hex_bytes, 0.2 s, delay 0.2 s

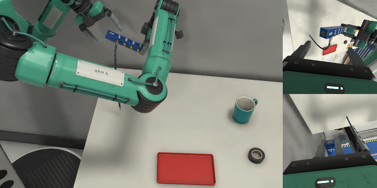R -4 946 1028, -42 91 -3, -12 -8 -99, 25. L -139 854 1015, 56 82 -13, 82 -57 -5, 110. Camera 1214, -1 77 64, 100 1 0

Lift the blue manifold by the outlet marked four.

800801800800800800FFF7FF800800800800800000
